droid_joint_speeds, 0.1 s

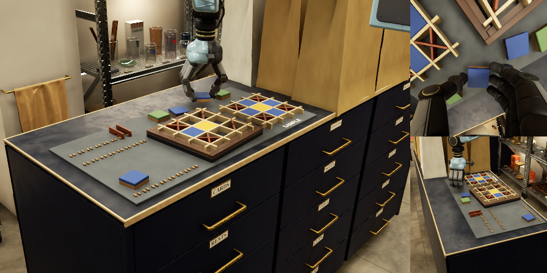R joints -28 98 -69 78 96 68 -103, 813 -107 58, 2 3 -100, 65 76 3, 45, tips 0 -35 176, 30 31 178, 0 33 178, -30 32 178. Torso joints 863. Base. Camera -117 997 574, 58 -70 -42, -76 -65 2

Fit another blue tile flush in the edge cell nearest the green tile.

[-0.43, -0.10, 0.03, 0.48, 0.08, 0.04, -0.87, 0.81, 0.000, 0.028, -0.011, 0.000, -0.009, 0.000, 0.000, -0.012, -0.001, 0.000, -0.018, 0.000, 0.003, 0.000, 0.000, 0.00]
